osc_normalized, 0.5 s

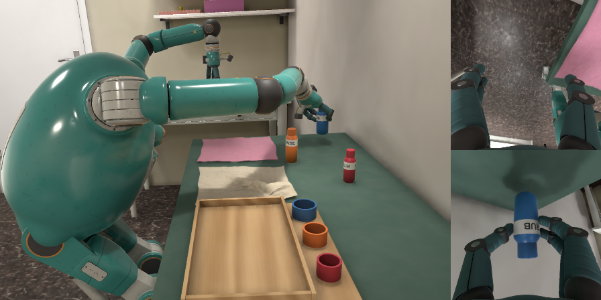R 748 103 874, 64 34 -68, -48 88 -1, 36, tips 0 -26 145, 12 27 146, -12 26 146. L 429 421 957, 0 0 -100, 0 -100 0, 126, tips 0 75 145, 12 -74 147, -12 -74 147. Base. Camera 119 -1075 1196, 21 93 -32, 97 -24 -4

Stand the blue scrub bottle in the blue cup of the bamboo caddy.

[-0.349, -0.565, 0.148, -0.009, 0.003, 0.027, 0.67, 0.000, 0.000, 0.000, 0.000, 0.000, 0.000, 0.000, 0.000, 0.000, 0.000, 0.000, 0.000, 0.000, 0.000, 0.000, -1.00, 0.000, 0.000, 0.000, 0.000, 0.000, 0.000, 0.000, 0.000, 0.000, 0.000, 0.000, 0.000]
